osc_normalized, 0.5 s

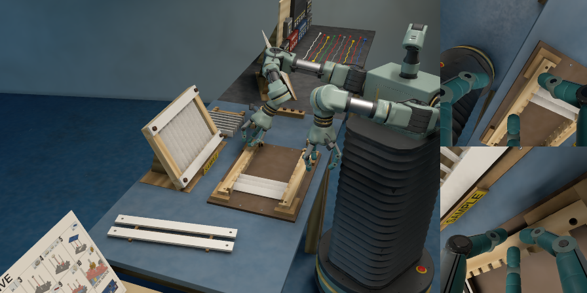R 499 -392 899, 41 -29 -86, -70 50 -51, 18, tips 0 -18 146, 14 9 146, -14 8 146. L 586 42 1031, 0 0 -100, 100 -4 0, 68, tips 0 42 147, 37 -21 146, -36 -21 146. Base. Camera 1714 896 1886, -55 -67 -50, -77 64 0

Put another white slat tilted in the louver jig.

[-0.147, -0.357, -0.003, 0.119, 0.090, -0.543, 0.75, 0.000, 0.000, 0.000, 0.000, 0.000, 0.000, 0.000, 0.000, 0.000, 0.000, 0.000, 0.000, 0.000, 0.000, 0.000, 0.04, 0.000, 0.000, 0.000, 0.000, 0.000, 0.000, 0.000, 0.000, 0.000, 0.000, 0.000, 0.000]
